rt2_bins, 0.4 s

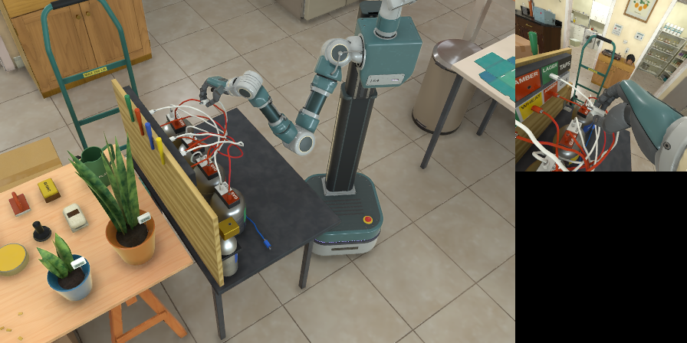R 155 -642 1117, -4 -45 -89, -82 -49 29, 12, tips 15 33 124, 24 59 125, 7 61 124, -10 43 56, -22 42 51. Base. Camera 1500 -564 2334, -64 5 -77, 7 100 1

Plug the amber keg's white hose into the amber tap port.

0 123 97 127 133 104 120 255 128 128 128 128 128 128 128 128 128 128 128 128 128 128 128 128 128 128
